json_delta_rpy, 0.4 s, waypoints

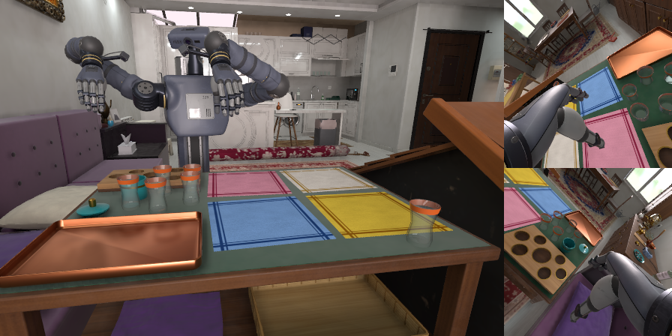R 350 -376 242, 0 0 -100, 100 0 0, 96, tips 15 -12 123, 21 106 124, 4 106 125, -13 107 122, -28 104 102. L 606 -42 239, 0 0 -100, -100 1 0, 91, tips 15 5 125, 21 -101 126, 4 -102 125, -12 -103 122, -28 -103 103. Base. Camera 1399 -272 286, -89 37 -26, 38 93 0

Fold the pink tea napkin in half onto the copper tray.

{"right": {"position": {"x": -0.1, "y": 0.7, "z": 0.1}, "rotation": {"roll": -0.1, "pitch": 0.0, "yaw": 0.0}}, "left": {"position": {"x": -8.0, "y": 58.8, "z": -13.2}, "rotation": {"roll": -1.2, "pitch": 0.4, "yaw": -4.2}, "grip": 0.88, "thumb": {"thumb_x": -0.5, "thumb_y": -0.3, "thumb_z": -0.7}, "index": {"index_x": 0.0, "index_y": 3.1, "index_z": -0.3}, "middle": {"middle_x": 0.0, "middle_y": 3.5, "middle_z": 0.0}, "ring": {"ring_x": 0.0, "ring_y": 3.6, "ring_z": 0.0}, "little": {"little_x": -0.1, "little_y": 0.8, "little_z": 1.1}}}
